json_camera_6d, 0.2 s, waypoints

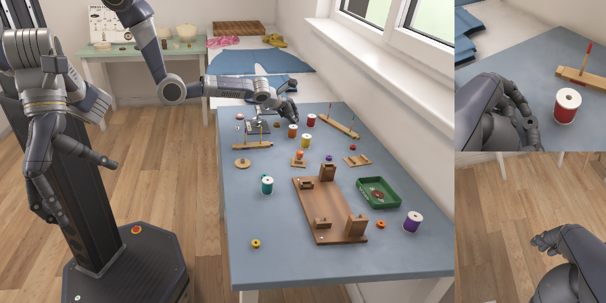R -234 65 499, 57 69 45, -51 72 -48, 96, tips 15 -12 123, 21 106 124, 4 106 125, -13 107 122, -28 104 102. L 273 -119 1169, 55 77 32, -30 55 -78, 6, tips 18 -31 107, 18 -61 108, 6 -43 67, -10 -40 60, -21 -40 54. Base. Camera 591, -1 -82 -57
{"right": {"position": [-0.234, 0.065, 0.499], "rotation": [0.651, -0.044, -0.758, -0.505, 0.720, -0.476], "gripper": 0.096, "thumb": [0.015, -0.012, 0.123], "index": [0.021, 0.106, 0.124], "middle": [0.004, 0.106, 0.125], "ring": [-0.013, 0.107, 0.122], "little": [-0.028, 0.104, 0.102]}, "left": {"position": [0.273, -0.119, 1.169], "rotation": [0.776, -0.333, -0.536, -0.305, 0.545, -0.781], "gripper": 0.006, "thumb": [0.018, -0.031, 0.107], "index": [0.018, -0.061, 0.108], "middle": [0.006, -0.043, 0.067], "ring": [-0.010, -0.040, 0.060], "little": [-0.021, -0.040, 0.054]}, "base": [0.000, 0.000, 0.000]}

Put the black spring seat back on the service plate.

{"right": {"position": [-0.235, 0.065, 0.499], "rotation": [0.651, -0.044, -0.758, -0.505, 0.720, -0.476], "gripper": 0.096, "thumb": [0.015, -0.012, 0.123], "index": [0.021, 0.106, 0.124], "middle": [0.004, 0.106, 0.125], "ring": [-0.013, 0.107, 0.122], "little": [-0.028, 0.104, 0.102]}, "left": {"position": [0.243, -0.137, 1.155], "rotation": [0.776, -0.332, -0.536, -0.306, 0.545, -0.781], "gripper": 0.000, "thumb": [0.018, -0.036, 0.104], "index": [0.019, -0.054, 0.105], "middle": [0.006, -0.043, 0.064], "ring": [-0.010, -0.041, 0.057], "little": [-0.021, -0.040, 0.053]}, "base": [0.000, 0.000, 0.000]}
